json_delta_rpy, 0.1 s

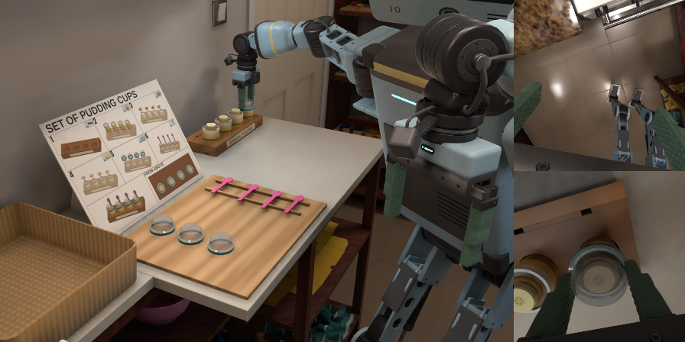R 55 -862 948, -1 0 -100, -86 -51 1, 50. L 507 362 1225, 0 0 -100, 0 -100 0, 110. Base. Camera 970 736 1560, -47 -77 -43, -86 51 2

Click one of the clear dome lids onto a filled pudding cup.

{"right": {"position": {"x": 0.0, "y": 0.0, "z": -1.0}, "grip": 0.59}}
